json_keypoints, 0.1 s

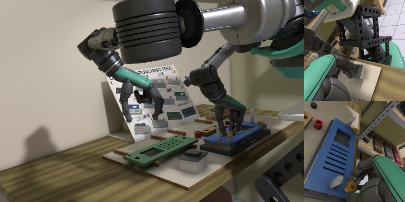R 273 26 888, 1 1 -100, -25 -97 -1, 18, tips 15 30 124, 24 63 126, 7 63 125, -10 43 56, -22 42 51. L 341 330 1002, -1 0 -100, 64 77 -1, 53, tips 15 -13 124, 24 -81 125, 6 -81 125, -10 -40 66, -21 -39 60. Base. Camera -220 815 1178, 72 -67 -18, -69 -72 -9
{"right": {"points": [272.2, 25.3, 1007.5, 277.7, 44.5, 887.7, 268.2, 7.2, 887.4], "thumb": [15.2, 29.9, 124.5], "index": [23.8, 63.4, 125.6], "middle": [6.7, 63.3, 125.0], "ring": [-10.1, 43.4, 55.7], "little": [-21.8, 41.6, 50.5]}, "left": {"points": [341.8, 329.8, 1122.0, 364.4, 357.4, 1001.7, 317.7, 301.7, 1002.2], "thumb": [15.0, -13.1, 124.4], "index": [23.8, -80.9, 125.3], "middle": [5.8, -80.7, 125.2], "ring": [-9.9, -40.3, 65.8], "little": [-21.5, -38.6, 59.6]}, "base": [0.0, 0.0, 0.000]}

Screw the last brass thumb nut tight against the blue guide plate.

{"right": {"points": [270.0, 25.3, 1005.2, 275.2, 37.5, 885.4, 269.4, 14.8, 885.1], "thumb": [16.0, 42.6, 120.4], "index": [22.6, 56.4, 123.6], "middle": [6.4, 58.1, 123.1], "ring": [-10.2, 43.6, 55.6], "little": [-21.0, 40.8, 51.3]}, "left": {"points": [341.5, 329.7, 1122.2, 364.2, 357.3, 1002.0, 317.4, 301.6, 1002.4], "thumb": [15.0, -13.6, 124.3], "index": [23.6, -81.3, 125.3], "middle": [6.2, -80.7, 125.0], "ring": [-9.9, -40.3, 65.4], "little": [-20.9, -38.6, 59.0]}, "base": [0.1, -0.2, 0.000]}
